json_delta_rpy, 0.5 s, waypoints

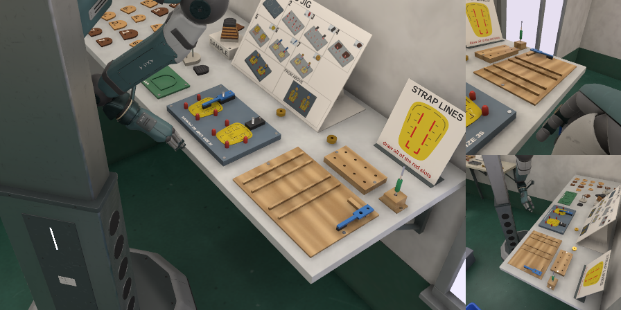R 114 -226 898, 45 -28 -85, -50 -86 2, 16, tips 15 25 124, 15 69 126, 7 44 74. Base. Camera -895 -584 1823, 72 15 -67, 22 -98 2

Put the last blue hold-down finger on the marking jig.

{"arm": {"position": {"x": -35.6, "y": -179.0, "z": -2.8}, "rotation": {"roll": 0.1, "pitch": -1.3, "yaw": -8.1}, "thumb": {"thumb_x": 0.2, "thumb_y": 0.7, "thumb_z": -0.1}, "index": {"index_x": 0.0, "index_y": -0.2, "index_z": 0.0}, "middle": {"middle_x": 0.0, "middle_y": 0.1, "middle_z": 0.2}}}
